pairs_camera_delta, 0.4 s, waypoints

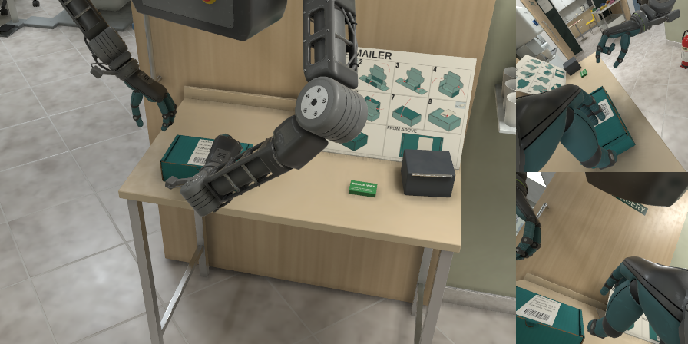R -78 -38 1499, 10 11 99, 30 -95 7, 29, tips 15 16 125, 15 78 126, 6 43 75, -10 40 66. L -273 -125 1604, -1 85 53, -97 -13 20, 51, tips 15 -14 124, 21 -80 125, 4 -80 125, -13 -81 122. Base. Camera 1807, -1 -81 -59

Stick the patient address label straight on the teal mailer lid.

done
